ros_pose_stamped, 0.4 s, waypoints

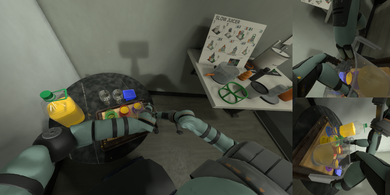R 386 -311 601, 39 -25 -88, 55 83 1, 44, tips 12 11 105, 17 67 106, 4 70 106. L 431 -235 610, 23 4 -97, -65 75 -12, 81, tips 13 8 104, 17 -90 104, 3 -93 104. Base. Head -29 39. Camera 244 -43 1172, 42 -37 -83, -45 -88 16
right_pose: {position: {x: 0.3861, y: -0.3111, z: 0.6011}, orientation: {x: 0.280, y: 0.929, z: -0.065, w: 0.231}}
right_gripper: {position: 0.0444}
right_thumb: {thumb_x: 0.0117, thumb_y: 0.0114, thumb_z: 0.1046}
right_index: {index_x: 0.0175, index_y: 0.0672, index_z: 0.1056}
right_middle: {middle_x: 0.0039, middle_y: 0.0695, middle_z: 0.1061}
left_pose: {position: {x: 0.4307, y: -0.2355, z: 0.6097}, orientation: {x: -0.355, y: 0.928, z: -0.023, w: 0.115}}
left_gripper: {position: 0.0806}
left_thumb: {thumb_x: 0.0134, thumb_y: 0.0082, thumb_z: 0.1038}
left_index: {index_x: 0.0174, index_y: -0.0902, index_z: 0.1037}
left_middle: {middle_x: 0.0030, middle_y: -0.0928, middle_z: 0.1035}
base: {forward: 0.0000, left: 0.0000, turn_left: 0.000}
head: {pan: -0.497, tilt: 0.680}

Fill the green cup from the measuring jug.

right_pose: {position: {x: 0.3850, y: -0.3130, z: 0.6382}, orientation: {x: 0.279, y: 0.919, z: -0.065, w: 0.269}}
right_gripper: {position: 0.0295}
right_thumb: {thumb_x: 0.0196, thumb_y: 0.0459, thumb_z: 0.0946}
right_index: {index_x: 0.0174, index_y: 0.0435, index_z: 0.1003}
right_middle: {middle_x: 0.0036, middle_y: 0.0542, middle_z: 0.1023}
left_pose: {position: {x: 0.4313, y: -0.2335, z: 0.6459}, orientation: {x: -0.362, y: 0.921, z: -0.036, w: 0.138}}
left_gripper: {position: 0.0804}
left_thumb: {thumb_x: 0.0133, thumb_y: 0.0382, thumb_z: 0.0851}
left_index: {index_x: 0.0181, index_y: -0.0924, index_z: 0.1025}
left_middle: {middle_x: -0.0035, middle_y: -0.1169, middle_z: 0.0926}
head: {pan: -0.495, tilt: 0.681}
